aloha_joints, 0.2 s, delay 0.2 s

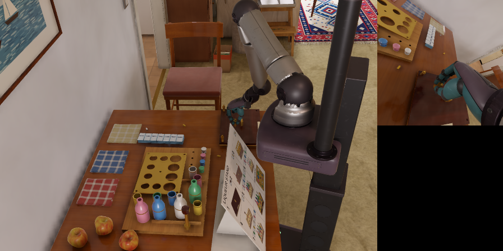R joints 43 62 -16 117 -57 -47 14, 345 -265 119, 0 0 -100, 100 -6 0, 3, tips 15 35 124, 23 53 125, 6 55 126, -10 43 56, -22 42 51. Torso joints 838. Base. Camera -72 1106 1200, 34 -72 -61, -92 -38 -7
[0.744, 1.088, -0.278, 2.044, -0.993, -0.828, 0.249, 0.04, 0.015, 0.035, 0.124, 0.023, 0.053, 0.125, 0.006, 0.055, 0.126, -0.010, 0.043, 0.056, -0.022, 0.042, 0.051, 0.838, 0.000, 0.000, 0.000]

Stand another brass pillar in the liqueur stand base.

[0.920, 1.203, -0.398, 2.006, -1.311, -1.012, 0.101, 0.00, 0.014, 0.042, 0.122, 0.023, 0.049, 0.124, 0.005, 0.050, 0.123, -0.011, 0.042, 0.056, -0.022, 0.041, 0.051, 0.838, 0.000, 0.000, 0.000]
